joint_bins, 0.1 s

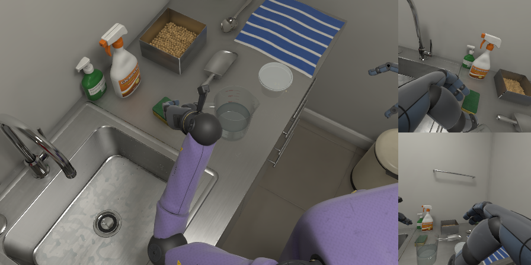R joints 59 37 -28 141 -130 78 -104, 422 -87 1240, 23 71 -66, 91 8 41, 83, tips 17 -11 104, 26 92 107, 7 92 107. L joints 47 45 -19 115 30 -99 117, 569 350 1119, 62 -43 -66, -32 -90 28, 37, tips 16 -13 106, 26 -66 106, 7 -66 106. Torso joints 374. Camera 1 451 1998, 48 -12 -87, -23 -97 0

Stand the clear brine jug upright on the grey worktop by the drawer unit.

128 128 128 128 128 128 128 255 128 128 128 128 128 128 128 128 128 131 128 129 128 130 126 127 117 128 128 128 128 128 128 128 128 128 128
